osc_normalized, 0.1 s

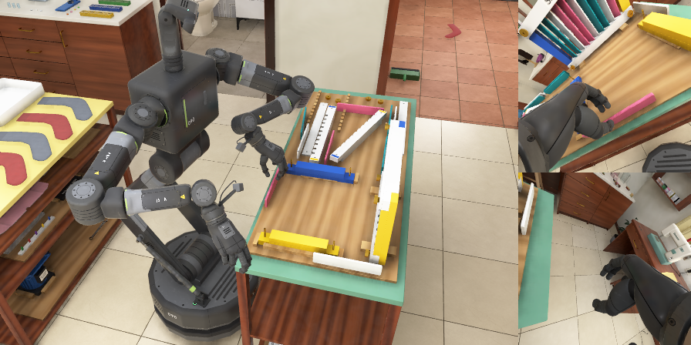R 455 -390 140, 0 1 -100, 93 -37 0, 50, tips 15 14 124, 24 79 126, 6 80 126, -10 40 66, -21 39 59. L 339 57 85, 0 0 -100, -98 -22 0, 23, tips 15 -28 124, 24 -66 126, 6 -66 125, -10 -41 66, -22 -39 59. Base. Camera 963 -1125 1171, -39 68 -63, 88 48 -3

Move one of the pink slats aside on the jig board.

[0.000, 0.000, 0.000, 0.000, 0.000, 0.000, -0.04, 0.000, 0.000, 0.000, 0.000, 0.000, 0.000, 0.000, 0.000, 0.000, 0.000, 0.000, 0.000, 0.000, 0.000, 0.000, -0.003, 0.001, -0.054, 0.000, 0.000, 0.000, 0.52, 0.000, 0.000, 0.000, 0.000, 0.000, 0.000, 0.000, 0.000, 0.000, 0.000, 0.000, 0.000, 0.000, 0.000, 0.000, 0.000, 0.000, 0.000]
